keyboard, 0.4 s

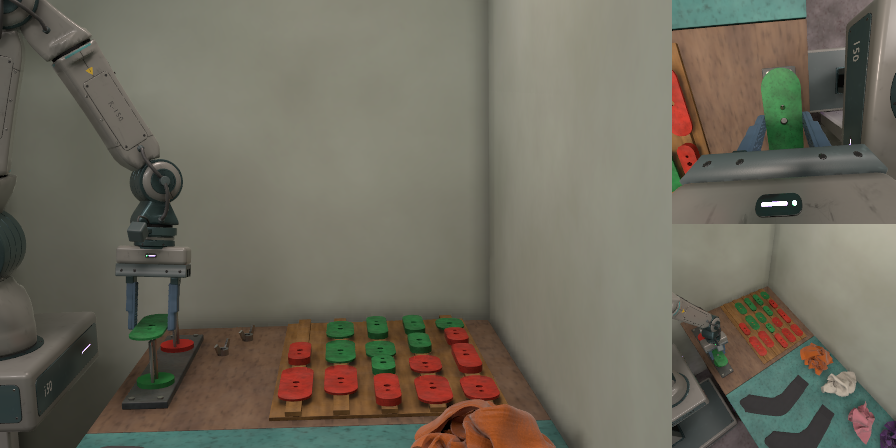R -304 365 1350, -6 98 -17, -100 -6 1, 51. Base. Camera 478, -1 16 99, 100 3 0

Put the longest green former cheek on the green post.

> f4 x10
